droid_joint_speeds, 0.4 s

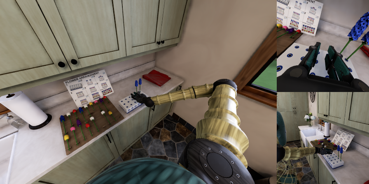R joints 85 76 64 122 -18 40 106, 743 -381 133, 94 12 -33, 13 -99 0, 26. Torso joints 822. Base. Camera 122 -46 761, 65 -41 -64, -53 -85 0

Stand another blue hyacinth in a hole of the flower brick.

[0.32, -0.47, -0.10, 0.08, 1.17, 0.39, -0.58, 0.67, -0.009, 0.000, 0.000, 0.000]
